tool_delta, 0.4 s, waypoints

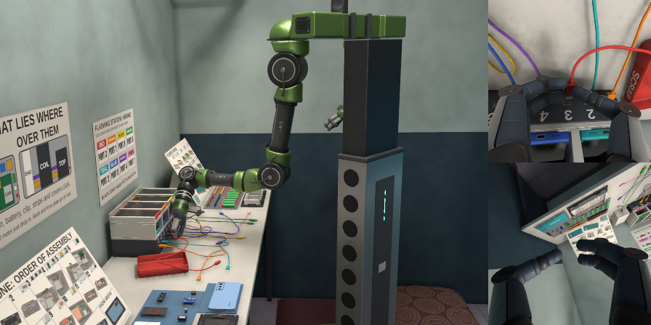R 403 404 2429, -73 68 9, -36 -26 -89, 19, tips 0 -19 130, 12 17 131, -12 18 130. L -279 696 1762, -22 97 -8, -11 -11 -99, 6, tips 0 12 129, 12 -12 131, -12 -11 131. Base. Camera 735, -1 23 97, 100 3 0

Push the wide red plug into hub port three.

R500500500500500500499t500500500i500500500m500500499 L500499501500500499494t500484488i500512493m500513492 B500500500
